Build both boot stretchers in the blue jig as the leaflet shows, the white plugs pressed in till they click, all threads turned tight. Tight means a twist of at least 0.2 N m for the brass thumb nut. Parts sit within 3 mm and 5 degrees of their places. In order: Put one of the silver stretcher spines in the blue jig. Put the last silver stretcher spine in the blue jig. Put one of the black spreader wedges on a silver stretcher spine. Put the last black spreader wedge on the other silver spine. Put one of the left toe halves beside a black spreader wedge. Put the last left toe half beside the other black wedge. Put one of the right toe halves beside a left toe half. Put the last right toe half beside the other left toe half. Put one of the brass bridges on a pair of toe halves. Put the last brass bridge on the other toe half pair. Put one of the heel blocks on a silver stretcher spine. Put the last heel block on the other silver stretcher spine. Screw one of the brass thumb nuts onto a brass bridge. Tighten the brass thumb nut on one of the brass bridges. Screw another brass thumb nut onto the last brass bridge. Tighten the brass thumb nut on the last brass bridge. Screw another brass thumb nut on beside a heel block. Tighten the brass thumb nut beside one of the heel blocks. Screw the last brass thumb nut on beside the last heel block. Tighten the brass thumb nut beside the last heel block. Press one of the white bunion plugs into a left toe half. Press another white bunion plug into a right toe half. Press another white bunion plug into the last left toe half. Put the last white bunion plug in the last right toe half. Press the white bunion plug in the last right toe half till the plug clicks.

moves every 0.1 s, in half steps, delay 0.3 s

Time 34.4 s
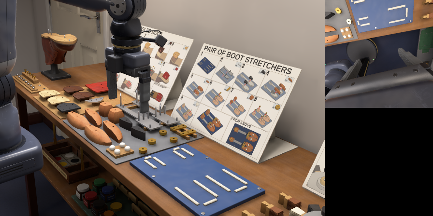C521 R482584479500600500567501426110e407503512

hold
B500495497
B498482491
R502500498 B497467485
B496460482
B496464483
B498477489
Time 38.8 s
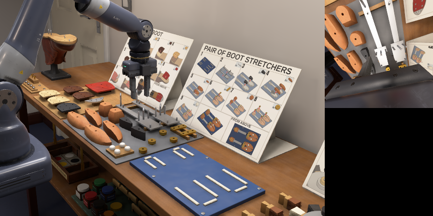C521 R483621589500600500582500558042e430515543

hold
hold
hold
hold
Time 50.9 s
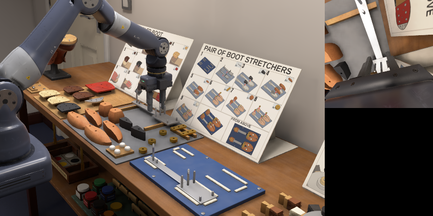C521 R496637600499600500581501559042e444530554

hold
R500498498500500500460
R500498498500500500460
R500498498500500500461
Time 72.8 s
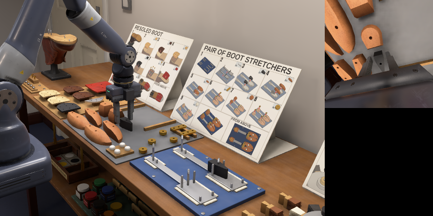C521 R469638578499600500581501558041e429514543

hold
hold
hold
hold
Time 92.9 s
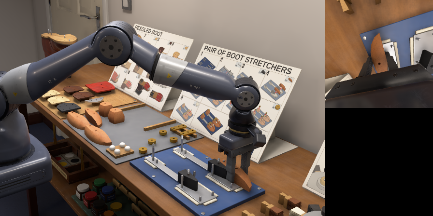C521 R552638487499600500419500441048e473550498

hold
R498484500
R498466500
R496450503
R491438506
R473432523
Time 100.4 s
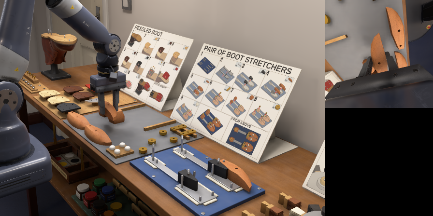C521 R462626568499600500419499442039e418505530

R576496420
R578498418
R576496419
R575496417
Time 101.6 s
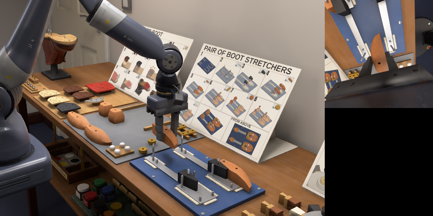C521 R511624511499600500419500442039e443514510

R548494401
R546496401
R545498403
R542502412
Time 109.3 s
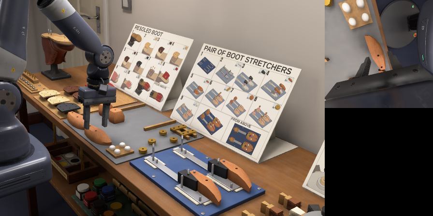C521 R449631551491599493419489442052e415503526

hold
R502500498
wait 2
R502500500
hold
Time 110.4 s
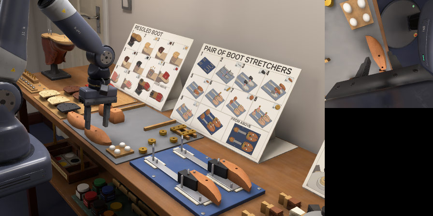C521 R450631551491599494419489442052e415503526

R500522500
R500516500
hold
hold
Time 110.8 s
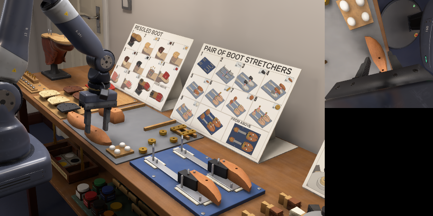C521 R450636551491599493419489442052e419505529

R500500498500500500460
R500500498500500500460
R500500498500500500460
R500498500500500500462
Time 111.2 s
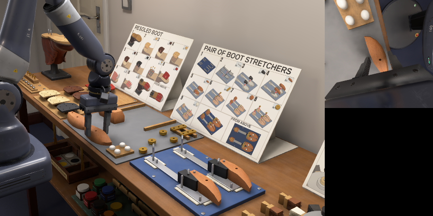C521 R450637551491599493419489442047e420506530

hold
hold
R500500498
hold
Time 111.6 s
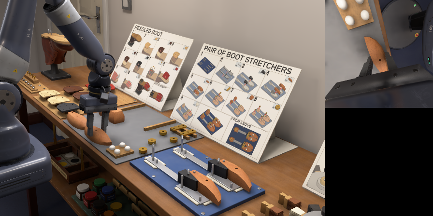C521 R450637551491599493419489442037e420506530

hold
R502482498
R509464494
R535452480
R563450465
R584460454
R595476450
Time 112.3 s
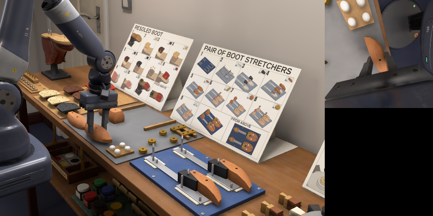C521 R451633550491599494419489442037e417504526

R599486447
R598490445
R596490445
R594488446
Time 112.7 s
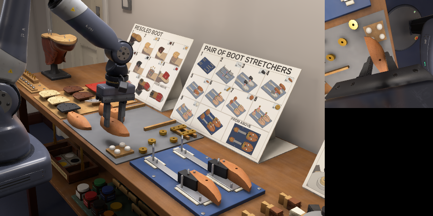C521 R470625541491599494419489442037e423505521

R594488444
R593488440
R591488436
R588488435
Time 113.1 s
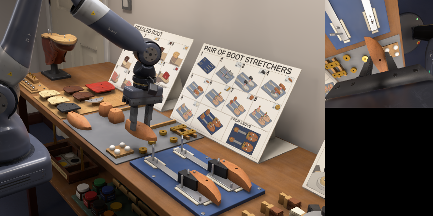C521 R491623529491599494419489442037e434510518

R584488431
R581488428
R579488426
R576488422
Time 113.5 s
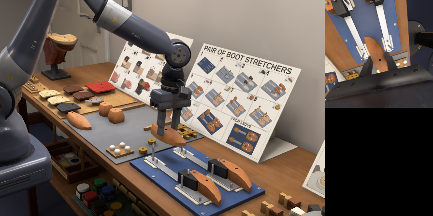C521 R510621515491599494419489442037e446517512

R574488421
R570490421
R566504424
R561520429
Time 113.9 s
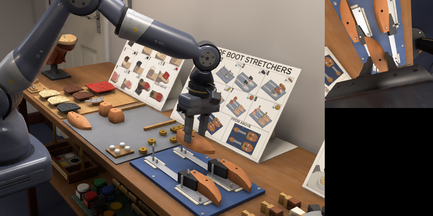C521 R530618496491599494419489442037e457526505

R541532453
R519532481
R505518495500500498500
hold
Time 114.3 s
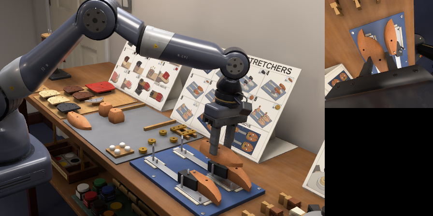C521 R542622482490599494419489442037e467540497

hold
hold
hold
hold
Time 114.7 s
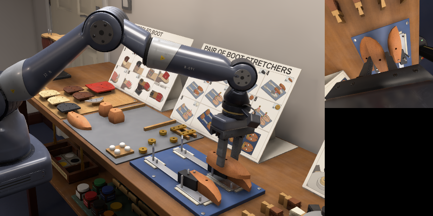C521 R543625481491599494419489442037e468541497

R496498503
R494498503
hold
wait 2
R500502500
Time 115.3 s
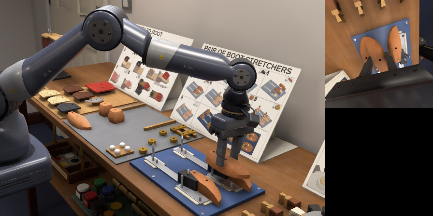C521 R543625481491599494419490442037e467541497

R500506500
R498508500
R498506500
R498504498
R498502498
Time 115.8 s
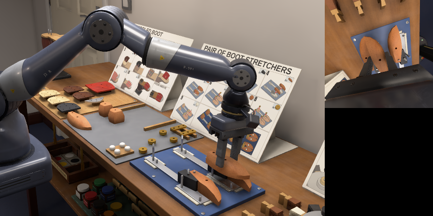C521 R543626481491599494419489442037e468542497

R498500500
hold
hold
hold
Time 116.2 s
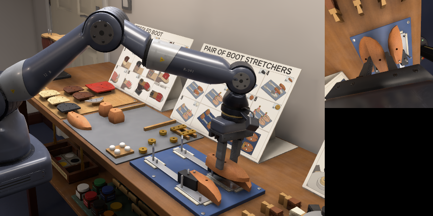C521 R543627481491599494419490442037e468542497

R498502500
R498506500
R498512500
R498512500
R498512500
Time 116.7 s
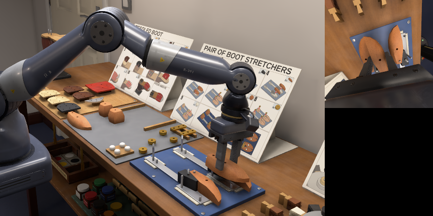C521 R543628481491599494419489442037e468542497

R498508500
R498504500
hold
hold
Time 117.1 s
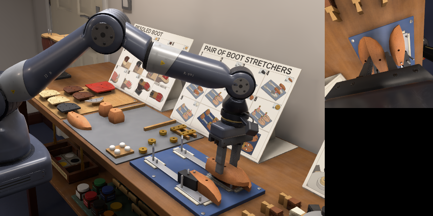C521 R543630481491599494419489442037e469543497

hold
R498498500500500500510
hold
hold
hold
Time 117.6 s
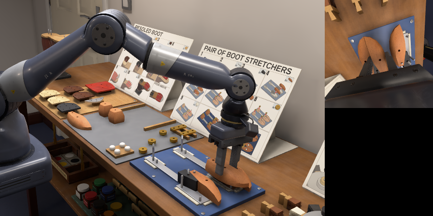C521 R543631481491599494419489442042e469543497

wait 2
R496484501
R489468506500500500504
R468456526
R445456548
R427472561
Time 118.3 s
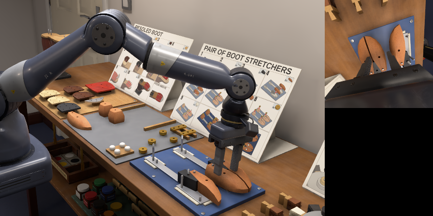C521 R543629481491599494419489442047e468541497

R420490566
R416500571
R418502570
R420502568
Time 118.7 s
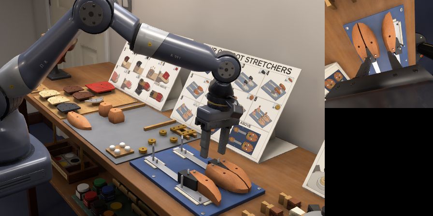C521 R530622492491599494419489442051e457526504

R418502568
R416504569
R418504568
R420504568
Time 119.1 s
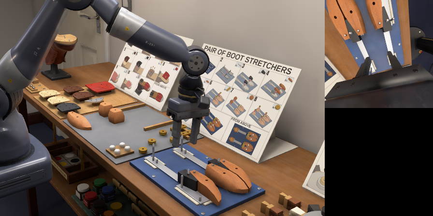C521 R513622507491599494419489442051e445516511

R420502568
R418502570
R418504570
R418504568
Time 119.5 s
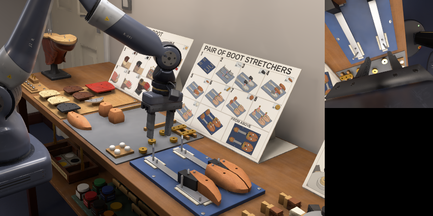C521 R495623522491599494419489442051e434510517

R420504568
R418504568
R418504568
R418502570
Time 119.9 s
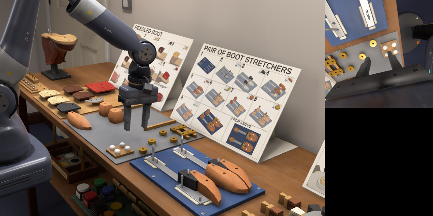C521 R476624539491599493419489442051e424506522

R420504570
R418504570
R418504568
R420502568
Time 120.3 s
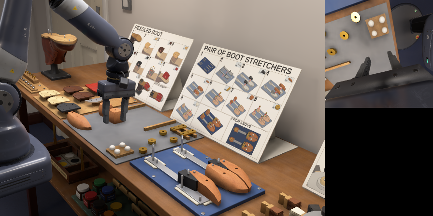C521 R460625553491599493419489442051e416504526

R422504568
R422510570
R429516562
R453520544
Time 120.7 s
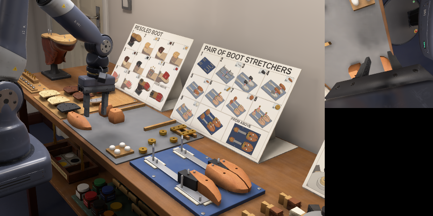C521 R442626568492599493419489442051e410503531

R474522525
R491514510
hold
hold
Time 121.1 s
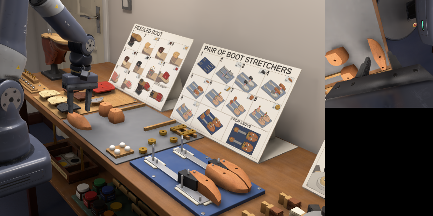C521 R430630579492599493419489442051e408505538

hold
hold
hold
hold
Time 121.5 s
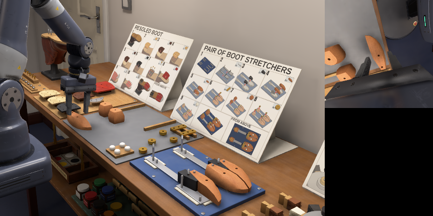C521 R429631580491599493419489442051e408505539

R502500498
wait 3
R500504498
R502512498
R502520498
R500526500
R500522500
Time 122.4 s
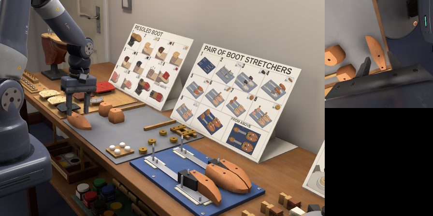C521 R429632579491599493419489442051e409506540

R500514498
R500506498
hold
hold
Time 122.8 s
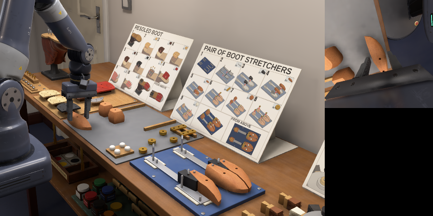C521 R429637579491599493419489442051e411507543

R502500498500500500460
R502500498500500500460
R500498498500500500460
R500498500500500500462
hold
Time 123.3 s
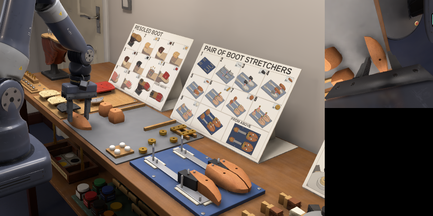C521 R429637579491599493419489442041e411508543

hold
hold
hold
hold
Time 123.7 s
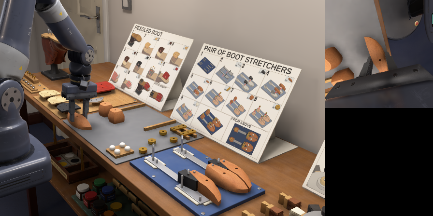C521 R429637580491599493419489442037e411508543

R501482496
R511468490
R538466469
R569474450
R587480437
R590484434
R592488432
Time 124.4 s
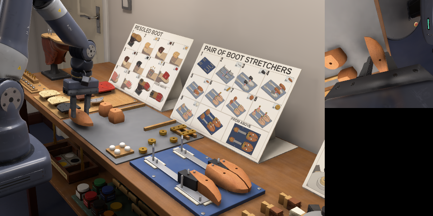C521 R437631574491599494419489442037e412505536

R590488432
R592488434
R592488434
R592488432
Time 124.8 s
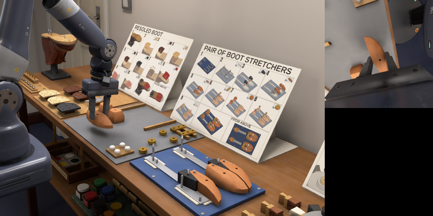C521 R454629562490599494419489442037e418505530

R590488432
R592488432
R590488434
R588486429
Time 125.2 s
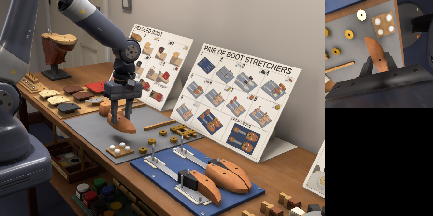C521 R476626546491599494419489442037e427507525

R583486425
R576486420
R571486415
R566486408
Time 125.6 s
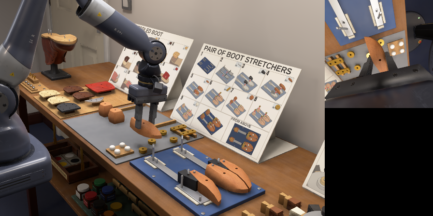C521 R493623532490599494419489442037e436511519

R557488405
R547488403
R540486398
R531486395
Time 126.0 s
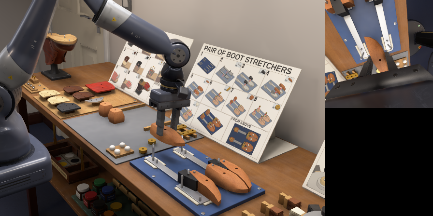C521 R510620511491599494419489442037e444515511

R526486390
R522486391
R521490393
R518506404
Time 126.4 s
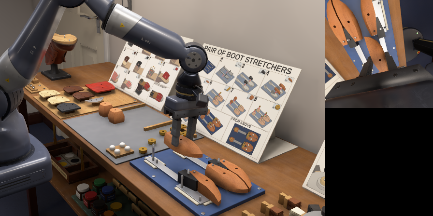C521 R517618491491599494419489442037e448519501

R515522420
R511532454
R504534485
R498522500
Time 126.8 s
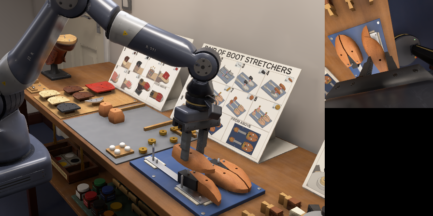C521 R521618469491599494419489442037e453524492

hold
R498500502
hold
hold
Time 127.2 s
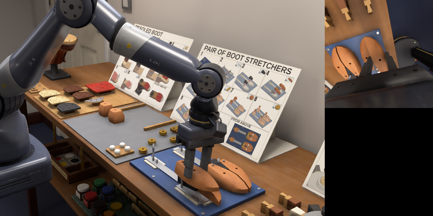C521 R522624466491599494419489442037e454527490

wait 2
R496496501
hold
R498498500
hold
